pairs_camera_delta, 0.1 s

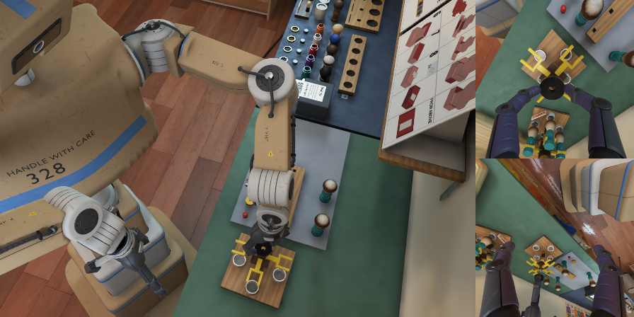R -196 228 893, 17 45 88, -46 -75 48, 126, tips 0 -74 146, 0 74 147. L 69 219 1008, -3 54 84, 91 -34 25, 37, tips 0 23 146, 0 -31 146. Base. Camera 1151, 2 -54 -84

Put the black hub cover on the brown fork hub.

R: position x=+0 y=+0 z=+0 thumb thumb_x=+0 thumb_y=+0 thumb_z=+0 index index_x=+0 index_y=+0 index_z=+0 | L: position x=+0 y=+3 z=+6 rotation rx=-0.1 ry=+0.0 rz=+0.0 grip=-15 thumb thumb_x=+0 thumb_y=-5 thumb_z=-1 index index_x=+0 index_y=+7 index_z=-1 | base forward=+0 left=+0 turn_left=+0.0
